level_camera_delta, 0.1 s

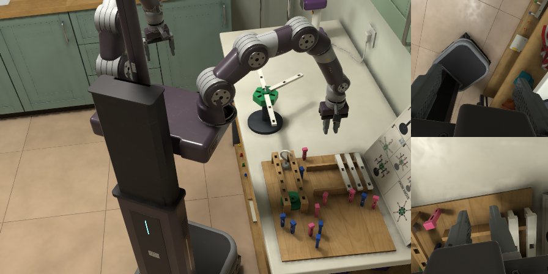R 381 1236 1336, -1 100 1, 100 1 7, 27. L -268 1090 1694, 0 100 0, 96 0 28, 94. Base. Camera 1363, -5 68 73, 100 7 0

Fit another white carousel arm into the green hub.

R518525441499500499500 L500500500500500500500 B500500500
